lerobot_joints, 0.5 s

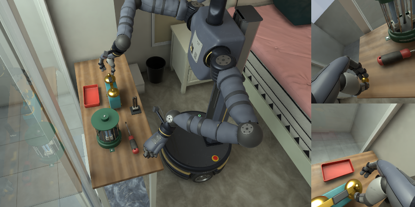R joints 100 20 -101 98 67 -94 128, 567 -62 175, 6 15 -99, 68 -73 -7, 49, tips 15 15 125, 24 79 126, 7 79 126, -10 40 66, -21 39 59. L joints 78 89 -104 131 33 -64 88, 413 395 56, 0 -1 -100, -89 -45 0, 10, tips 14 -34 125, 24 -57 125, 6 -60 126, -10 -41 59, -21 -40 54. Torso joints 667. Base. Camera 517 990 1124, -13 -63 -77, -98 18 1
{"right_j1.pos": 99.8, "right_j2.pos": 19.8, "right_j3.pos": -101.0, "right_j4.pos": 97.8, "right_j5.pos": 67.0, "right_j6.pos": -94.4, "right_j7.pos": 127.6, "right_grip.pos": 51, "right_thumb_x.pos": 14.6, "right_thumb_y.pos": 15.4, "right_thumb_z.pos": 124.6, "right_index_x.pos": 24.1, "right_index_y.pos": 79.0, "right_index_z.pos": 125.7, "right_middle_x.pos": 6.5, "right_middle_y.pos": 79.2, "right_middle_z.pos": 125.7, "right_ring_x.pos": -9.8, "right_ring_y.pos": 40.1, "right_ring_z.pos": 66.1, "right_little_x.pos": -21.2, "right_little_y.pos": 38.8, "right_little_z.pos": 59.2, "left_j1.pos": 78.4, "left_j2.pos": 89.2, "left_j3.pos": -104.3, "left_j4.pos": 131.1, "left_j5.pos": 32.7, "left_j6.pos": -63.6, "left_j7.pos": 87.6, "left_grip.pos": 10, "left_thumb_x.pos": 13.8, "left_thumb_y.pos": -33.9, "left_thumb_z.pos": 125.4, "left_index_x.pos": 23.5, "left_index_y.pos": -57.5, "left_index_z.pos": 125.4, "left_middle_x.pos": 5.7, "left_middle_y.pos": -59.9, "left_middle_z.pos": 125.7, "left_ring_x.pos": -9.5, "left_ring_y.pos": -41.4, "left_ring_z.pos": 59.4, "left_little_x.pos": -21.0, "left_little_y.pos": -40.1, "left_little_z.pos": 53.7, "t1.pos": 667.2, "forward.pos": 0.0, "left.pos": 0.0, "turn_left.pos": 0.0}

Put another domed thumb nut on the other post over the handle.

{"right_j1.pos": 94.6, "right_j2.pos": 35.9, "right_j3.pos": -99.8, "right_j4.pos": 110.2, "right_j5.pos": 55.5, "right_j6.pos": -73.7, "right_j7.pos": 123.1, "right_grip.pos": 79, "right_thumb_x.pos": 14.5, "right_thumb_y.pos": 1.3, "right_thumb_z.pos": 124.4, "right_index_x.pos": 24.1, "right_index_y.pos": 92.4, "right_index_z.pos": 125.6, "right_middle_x.pos": 6.5, "right_middle_y.pos": 91.5, "right_middle_z.pos": 125.6, "right_ring_x.pos": -9.8, "right_ring_y.pos": 40.0, "right_ring_z.pos": 65.9, "right_little_x.pos": -20.9, "right_little_y.pos": 38.8, "right_little_z.pos": 59.2, "left_j1.pos": 90.0, "left_j2.pos": 76.7, "left_j3.pos": -98.8, "left_j4.pos": 135.0, "left_j5.pos": 46.8, "left_j6.pos": -87.9, "left_j7.pos": 97.9, "left_grip.pos": 0, "left_thumb_x.pos": 14.5, "left_thumb_y.pos": -41.3, "left_thumb_z.pos": 123.6, "left_index_x.pos": 23.0, "left_index_y.pos": -54.6, "left_index_z.pos": 124.3, "left_middle_x.pos": 5.6, "left_middle_y.pos": -55.2, "left_middle_z.pos": 123.9, "left_ring_x.pos": -9.6, "left_ring_y.pos": -41.6, "left_ring_z.pos": 59.3, "left_little_x.pos": -21.5, "left_little_y.pos": -40.2, "left_little_z.pos": 54.5, "t1.pos": 667.0, "forward.pos": 0.2, "left.pos": 0.0, "turn_left.pos": 0.0}
